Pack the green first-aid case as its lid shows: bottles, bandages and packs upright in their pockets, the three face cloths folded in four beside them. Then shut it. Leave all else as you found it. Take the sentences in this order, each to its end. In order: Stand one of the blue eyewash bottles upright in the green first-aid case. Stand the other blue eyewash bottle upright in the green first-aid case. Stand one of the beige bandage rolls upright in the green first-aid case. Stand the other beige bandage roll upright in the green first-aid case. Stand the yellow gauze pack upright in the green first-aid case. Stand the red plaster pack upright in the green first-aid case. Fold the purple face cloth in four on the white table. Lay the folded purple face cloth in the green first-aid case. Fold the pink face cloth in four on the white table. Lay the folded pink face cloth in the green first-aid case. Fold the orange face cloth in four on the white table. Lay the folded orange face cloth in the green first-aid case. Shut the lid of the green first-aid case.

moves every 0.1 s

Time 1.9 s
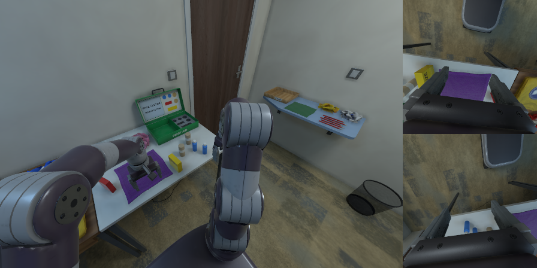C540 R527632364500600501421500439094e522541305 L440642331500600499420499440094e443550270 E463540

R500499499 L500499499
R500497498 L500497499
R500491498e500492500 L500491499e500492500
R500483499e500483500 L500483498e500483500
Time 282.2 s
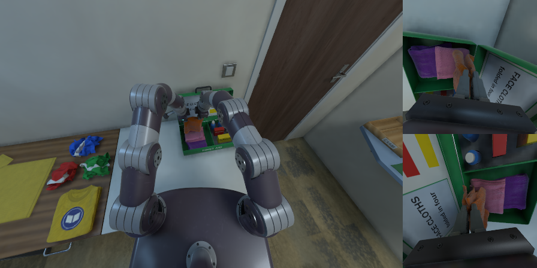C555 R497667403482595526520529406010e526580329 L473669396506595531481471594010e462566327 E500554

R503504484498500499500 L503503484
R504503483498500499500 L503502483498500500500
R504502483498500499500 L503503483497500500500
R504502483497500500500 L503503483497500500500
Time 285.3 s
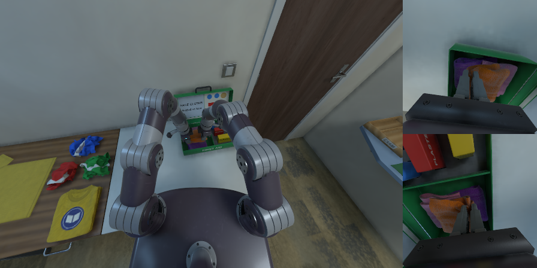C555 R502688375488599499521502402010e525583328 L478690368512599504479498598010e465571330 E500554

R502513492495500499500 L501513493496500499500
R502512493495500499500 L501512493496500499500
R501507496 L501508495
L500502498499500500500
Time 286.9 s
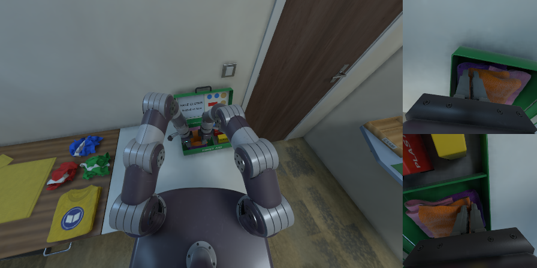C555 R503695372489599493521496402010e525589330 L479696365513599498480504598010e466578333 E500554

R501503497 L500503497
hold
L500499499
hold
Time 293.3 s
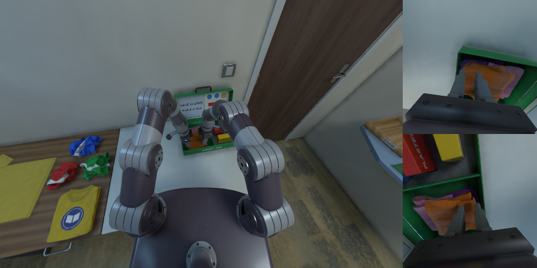C555 R504686371489599497521499402024e525581327 L478688364512599502479501598024e465570329 E500554

R504480501505500500500 L493480498504500502500
R505478502506500500500 L490479498505500503500
R506478502507500500500 L487478498506500503500
R507477502508500499500 L483477498507500504500
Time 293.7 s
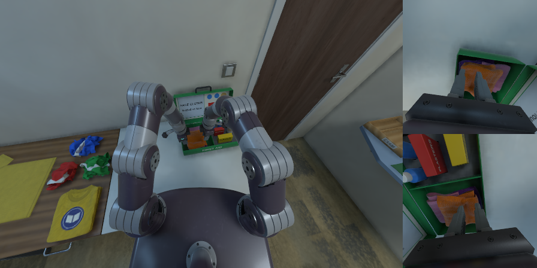C555 R506677372489599507521509403024e527573322 L473679363508599510480491598024e464562323 E500554

R508476503508500499500 L479476497507499505500
R509475504508500499500 L477475497508499505500
R508477504508500499500 L478477497507500504500
R505486502505500499500 L486486498504500503500
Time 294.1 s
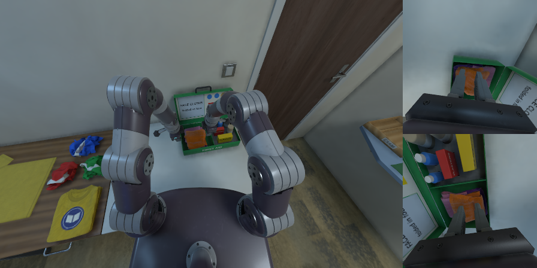C554 R510667375490598519521521404024e530563316 L464669363501598521480479596024e459552315 E500554

R502495500 L495495499
hold
L500499500500500500500
L500499499
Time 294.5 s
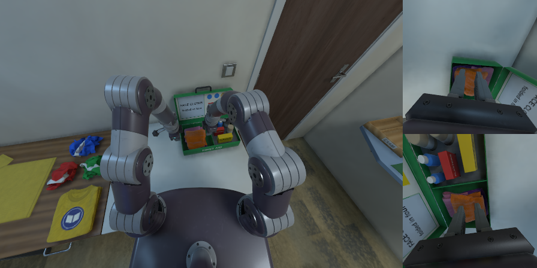C555 R510667374491598519521520404024e530563315 L463668362501598521480479596024e459552314 E500554

hold
hold
R500499499
R500494505503500501500 L497500497
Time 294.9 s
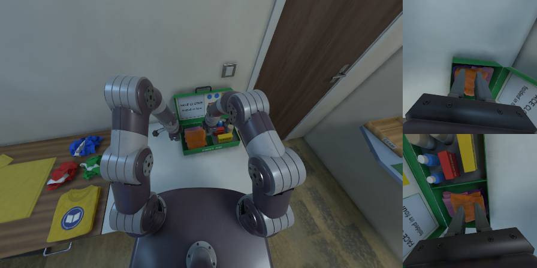C554 R510667375490598519521521404024e530563316 L463669362501598521480479596024e459552315 E500554

R500484516507500501500 L492500493499500500500
R500477522510500501500 L488500489
R499475524511500502500 L486500487499500500500
R499475525511501502500 L487500488499500500500
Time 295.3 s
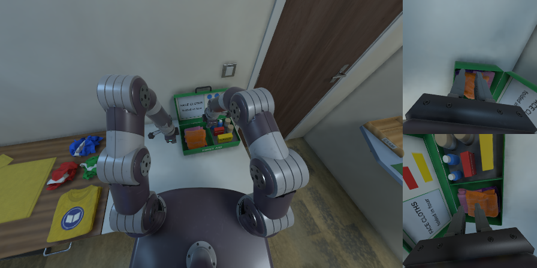C554 R510657385488594533520535408024e532560314 L458669358501598520480481596024e456551314 E500554

R500475525510501502500 L487501488498500500500
R500475525510500502500 L487501489
R499475525511500501500 L487501489499500500500
R499476525511500501500 L487500488499500500500
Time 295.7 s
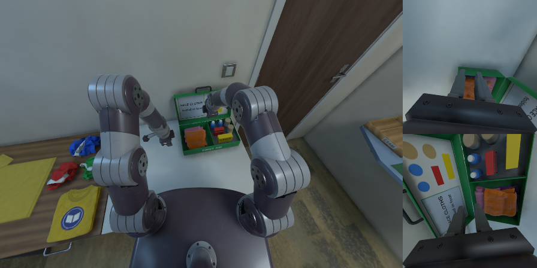C554 R509647396486587547518549415024e533559313 L453670353502598518480483596024e453550312 E500554

R498478525511500502500 L486500488498500500500
R498481526512500502500 L486501488
R498483527512500502500 L487501488499500500500
R498486526511500503500 L487500488499500500500
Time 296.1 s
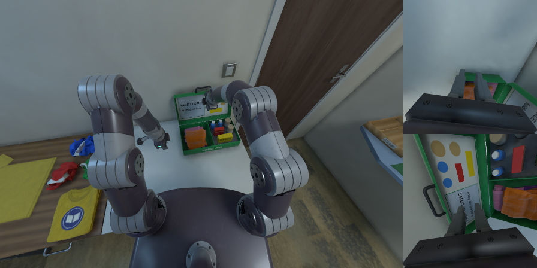C554 R508639408484578561517563424024e533559314 L447670349502599516480485597024e449549311 E500554

R497487526512500503500 L487501488498500500500
R496489526512501502500 L487501488
R496490526511501502500 L486501488499500500500
R496490526511500503500 L486501488499500500500
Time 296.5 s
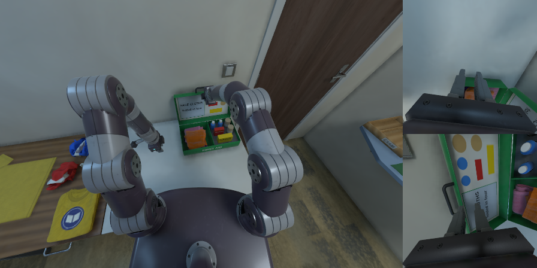C554 R506634421481564574513577437024e532565319 L440671343503599514480487597024e444549309 E500554

R497489527512500503500 L487501488498500500500
R497490526512500502500e500521508 L488501488e490499501
R497490526512500502500e500529506 L487501488498499500500e490499501
R498492519509500502500e500525504 L490500490e492500500
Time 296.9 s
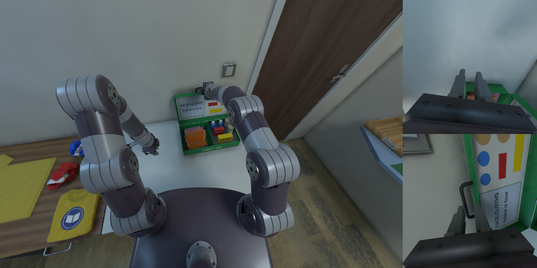C555 R504630432479551583511586450024e532574322 L435671339503599511479490597024e440548308 E500554

R499496508
hold
R501499498501500500500
L500500499
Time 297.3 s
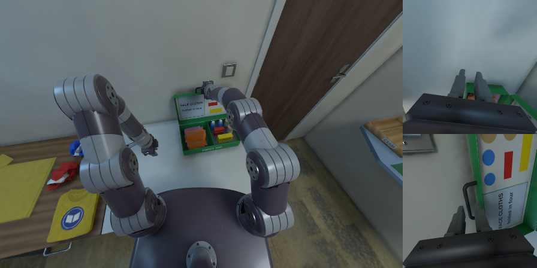C554 R504630433479550584511587451024e532575322 L435671339503599511479490597024e440548308 E500554

hold
hold
R499501505
R497503511
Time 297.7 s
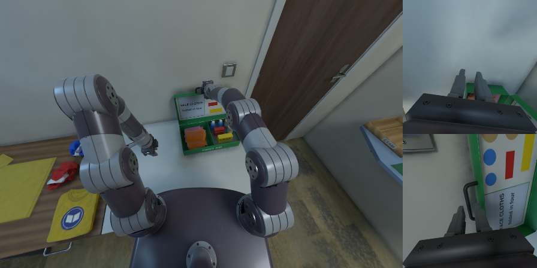C554 R504630435479550584511587451024e532576323 L435671339503599511479489597024e440548308 E500554

R497504513
R497504512
R498504510
R498505508
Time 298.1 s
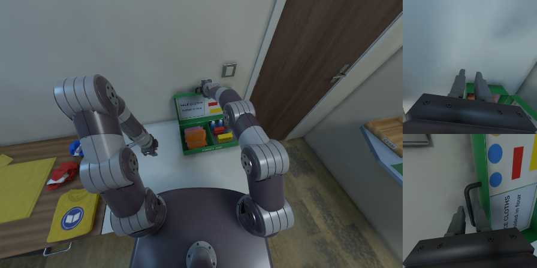C555 R502633440479550584511586451024e531581327 L435671339503599511479490597024e440548308 E500554

R499505508
R498504509
R499503505
hold
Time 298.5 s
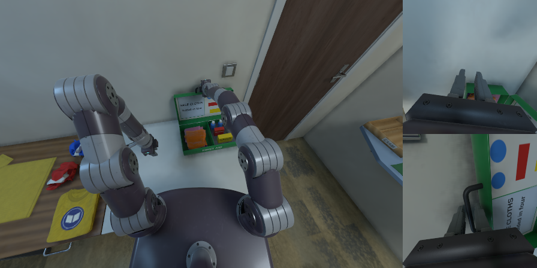C555 R502635443479550584511586451024e530586330 L435671339503599511479490597024e440548308 E500554

hold
hold
hold
hold
R501499499500500500497
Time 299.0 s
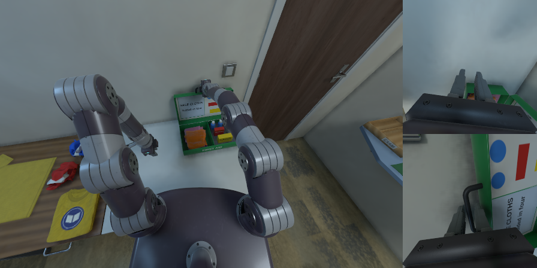C555 R502635443479550584511587451024e530586330 L435671339503599511479490597024e440548308 E500554

hold
R501498499500500500497
hold
R500499499500500501497
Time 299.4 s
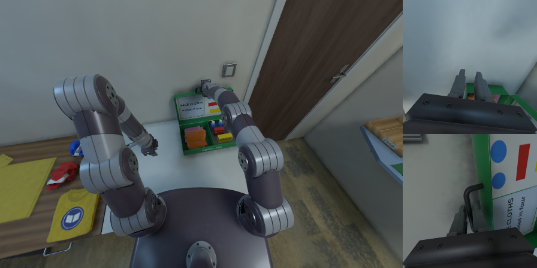C555 R502634444479550584511587451015e530586330 L435671339503599511479490597024e440548308 E500554

hold
R501499498500500500497
hold
R501499499500500500497
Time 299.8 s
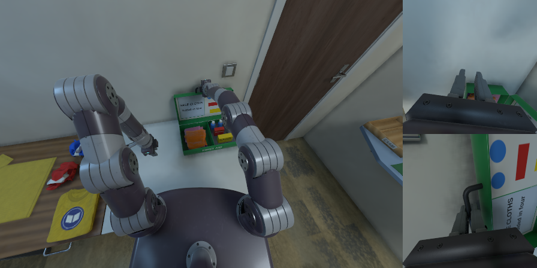C555 R502635443479550584511586451012e530586330 L435671339503599511479490597024e440548308 E500554

hold
R500498499501500500497
hold
hold
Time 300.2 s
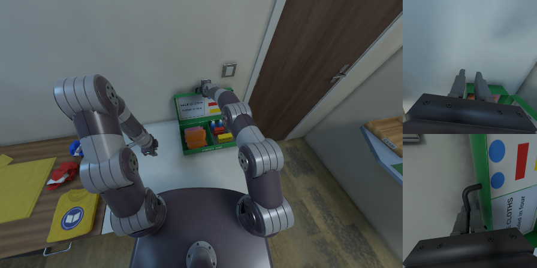C555 R502635443479550584510587451010e530586330 L435671339503599511479490597024e440548308 E500554

R500498499
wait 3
R501496495
R502495491
R503493485502499500500
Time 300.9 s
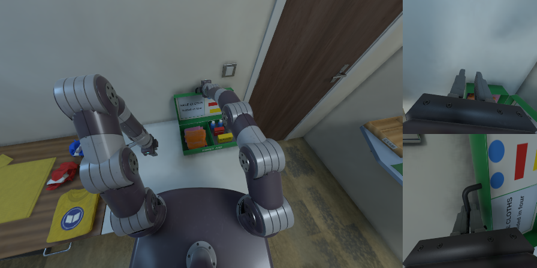C555 R502634442479550584510587451010e531584329 L435671338503599511479490597024e440548307 E500554

R504492480503499500500
R505491477503500500500
R505492476502500500500
R506493474502499499500
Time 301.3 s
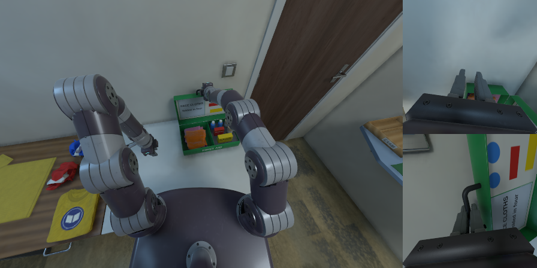C555 R504632433478546586509589455010e532576322 L435671338503599511479490597024e440548308 E500554

R506493471503499500500
R507494470503500500500
R507495470503500500500
R506497470503499500500
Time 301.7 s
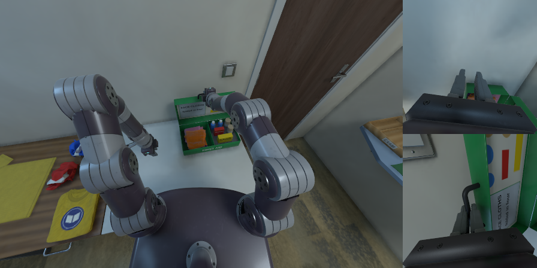C555 R507631420477541588508591459010e534568313 L435671338503599511479490597024e440548308 E500554

R506498471503499500500
R507500471503500500500
R507501470503500500500
R507503470503500500500
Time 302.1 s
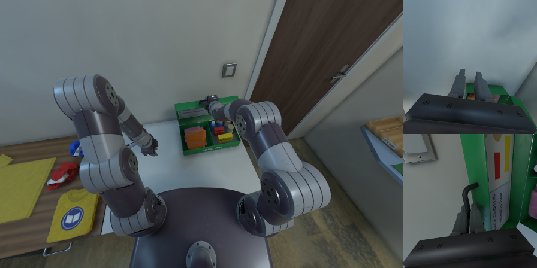C555 R509632408477537590507593464010e536565305 L435671338503599511479490597024e440548307 E500554

R507504472503499500500
R507506472502499500500
R507508472501500500500
R507510474501500500500
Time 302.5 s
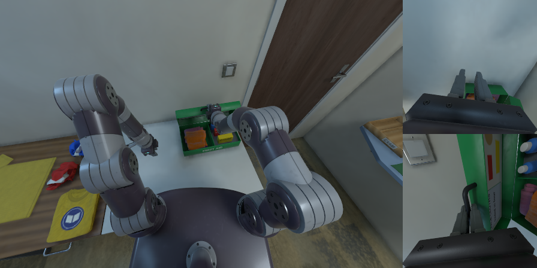C555 R512636396476533591507594468010e537564300 L435671339503599511479490597024e440548308 E500554

R506509478501500500500
R504506487
hold
L501499499
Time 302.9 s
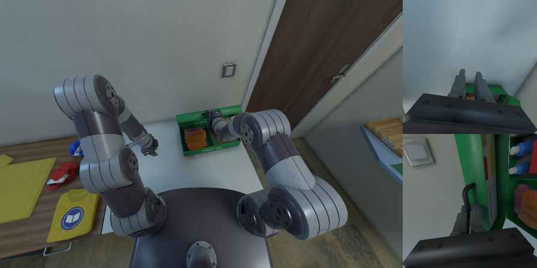C554 R513638391476532592507595469010e538564299 L435671339503599511479490597024e440548308 E500554

hold
R502501497
R503505491
R504509485500500500500
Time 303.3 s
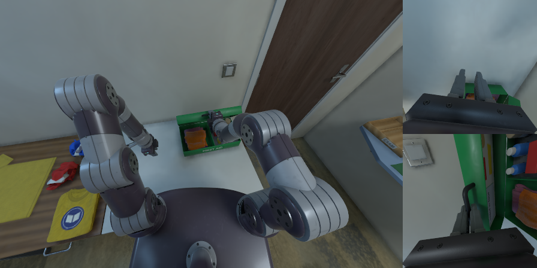C554 R513640388476532592507595469010e538564298 L435671339503599511479490597024e440548308 E500554

R505513480501500500500
R505516478
R505519478501500500500
R505521478501499501500
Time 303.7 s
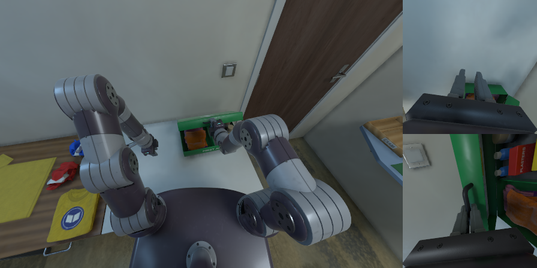C554 R515647379475529592506596471010e538567298 L435671339503599511479490597024e440548308 E500554

R505522479501499501500
R504523481
R504525482501500500500
R503526483e495521513
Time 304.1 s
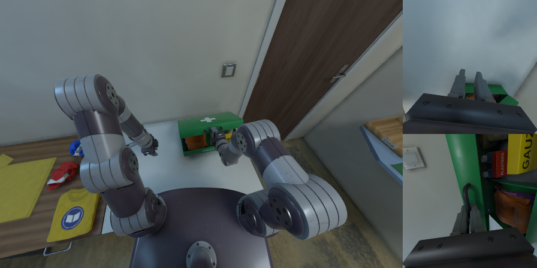C554 R517657371475527593506596473010e537574300 L435671339503599511479489597024e440548309 E500554

R503527485501500501500e494522517
R502526487e494524518
R502525488e495525517
R501524490501499501500e496526515
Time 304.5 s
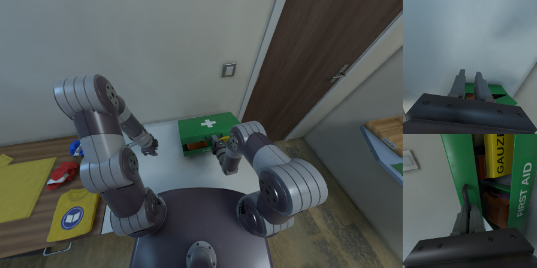C554 R519668365475526593506597475010e534583307 L435671339503599511479489597024e440548309 E500554

R501522492e496525512
R500519494e496522511 Le500500500
R500517495501500501500
R500516496
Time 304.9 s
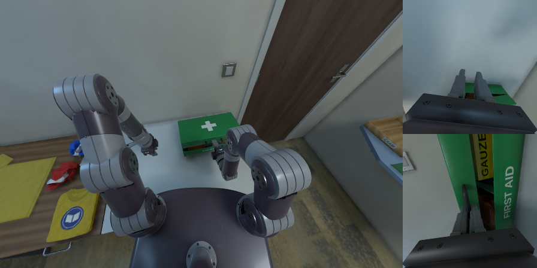C554 R519676363474524594506597477010e533593311 L435670339503599511479489597024e440548308 E500554

R500515496
R500512497
R499511498500500501500
R499509498
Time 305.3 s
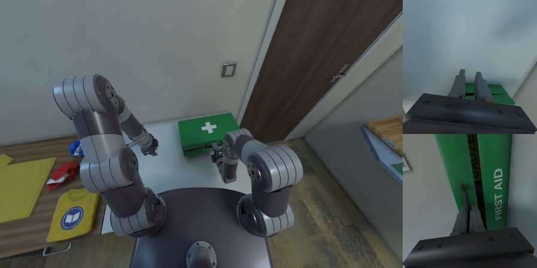C554 R519682361474523594506597477010e532600312 L435670339503599511479489597024e440548308 E500554

R499504499500499501500
hold
R499499499
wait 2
R499501499
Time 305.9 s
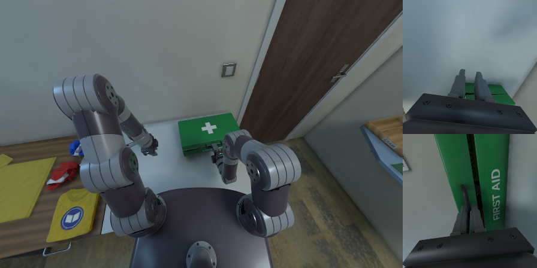C554 R519683361474523594506597478010e532602312 L435670339503599511479490597024e440548308 E500554

R499504499
R499505499
R499505499500500501500
R499504499
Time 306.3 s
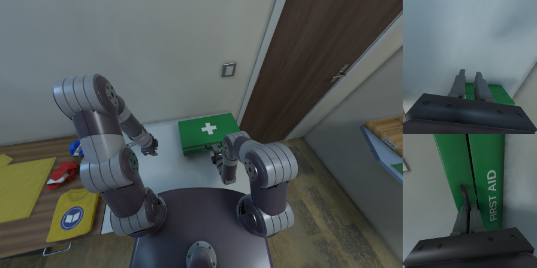C554 R519685361474523594505597478010e532604313 L435670339503599511479490597024e440548308 E500554

R499504499
R499502499
hold
R499501499
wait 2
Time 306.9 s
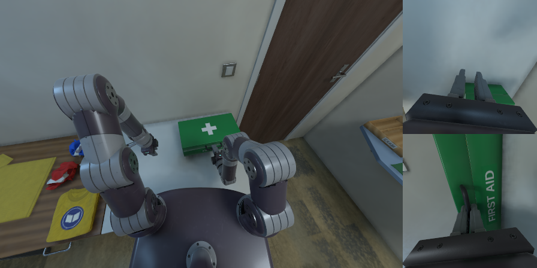C554 R519686361474522594505597478010e532606313 L435670339503599511479490597024e440548308 E500554

R499501499500499501540
R499500499
hold
R501498498
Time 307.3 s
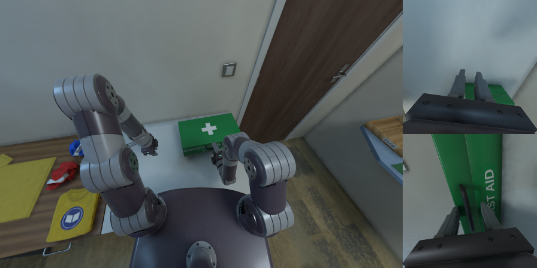C554 R519687361473522594505597478050e533606313 L435670339503599511479490597024e440548308 E500554

R503497490e499499502
R505496483e498499503
R506494480499500500500e499497500
R506491480498500500500
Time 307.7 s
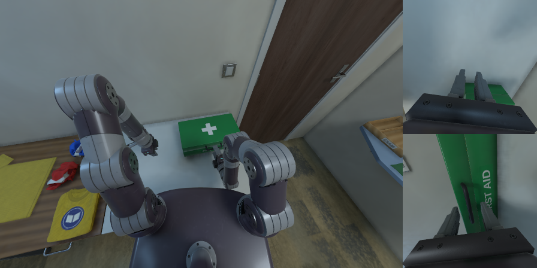C554 R521685353473524593505597476050e533605313 L435671339503599511479490597024e440548308 E500554

R505484481493500499500
R503484486492500498500
R502491493
hold
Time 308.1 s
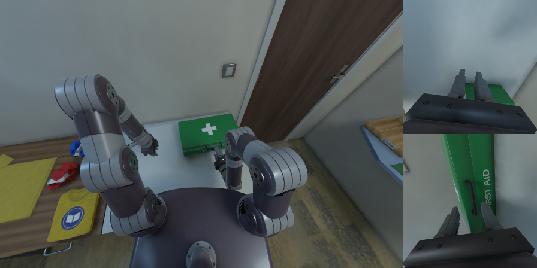C554 R522681349474532591507595469050e533596312 L435671339503599511479490597024e440548309 E500554

hold
hold
B499500500
R500499498 B491500500
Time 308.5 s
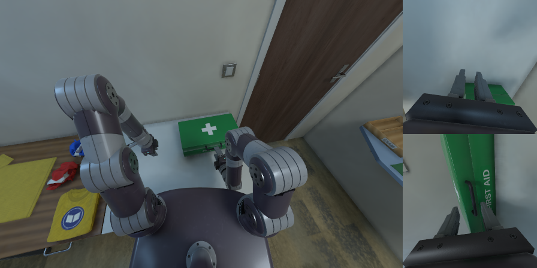C555 R522681349474531591507595469050e533597311 L435671339503599511479490597024e440548308 E500554

B477500500
B463500500
B452500500
B445500499
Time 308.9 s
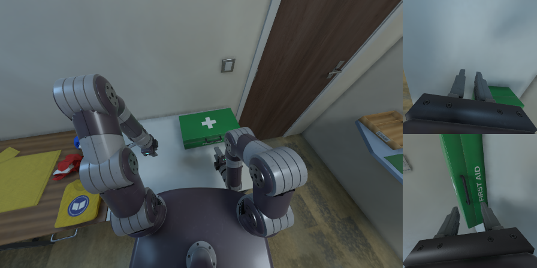C555 R522681348474531591507595469050e533597314 L435671338503599511479490597024e440548310 E500554

B446500499
B453500500
B464500500
B478500500
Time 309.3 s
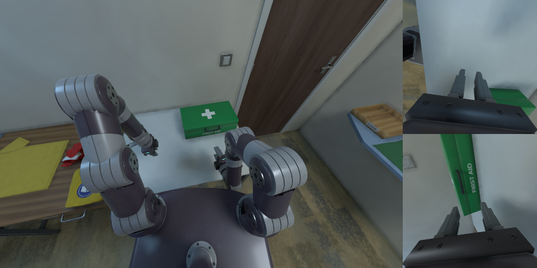C554 R522680350474531591507595470050e533597314 L435671340503599512479489597024e440548311 E500554

hold
hold
hold
hold
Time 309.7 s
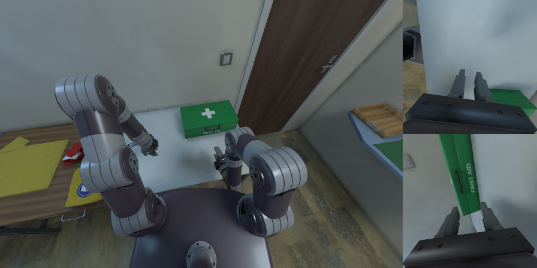C555 R522681349474532591507595469050e533597311 L435671339503599511479490597024e440548308 E500554

hold
hold
hold
hold
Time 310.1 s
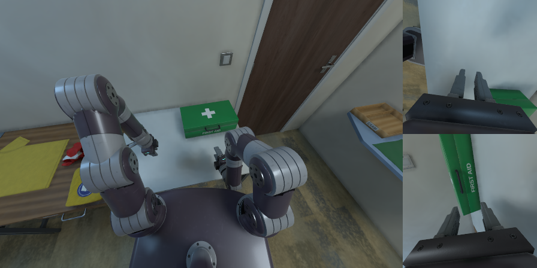C554 R522681349474531591507595469050e533597312 L435671339503599511479489597024e440548309 E500554

hold
hold
hold
hold
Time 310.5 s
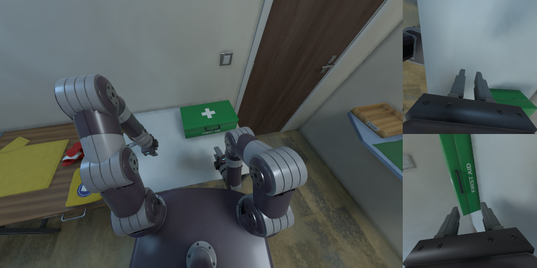C554 R522681349474531591507595469050e533597312 L435671339503599511479490597024e440548309 E500554

hold
hold
hold
hold
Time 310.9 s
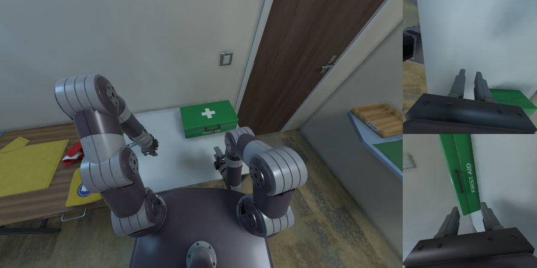C554 R522681349474531591507595469050e533597311 L435671339503599511479490597024e440548309 E500554

hold
hold
hold
hold
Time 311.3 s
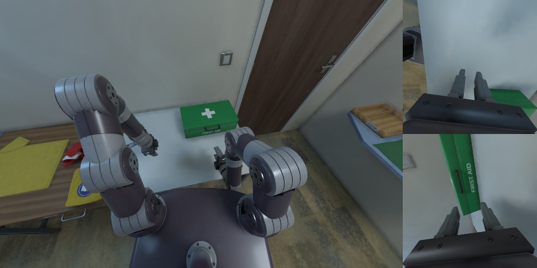C554 R522681349474531591507595469050e533597311 L435671339503599511479490597024e440548309 E500554

done
